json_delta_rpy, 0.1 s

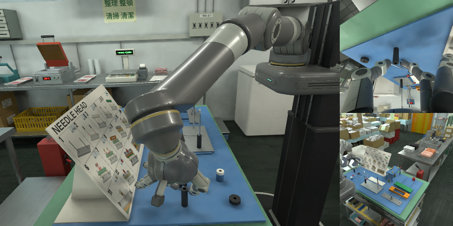R 518 440 76, -20 -43 -88, 91 -42 0, 27, tips 0 -26 176, 30 119 162, 0 24 178, -30 122 160. Base. Camera 541 902 458, 1 -94 -35, -100 0 -3

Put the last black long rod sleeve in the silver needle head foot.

{"arm": {"position": {"x": 0.1, "y": 0.1, "z": -2.5}, "grip": 0.18}}
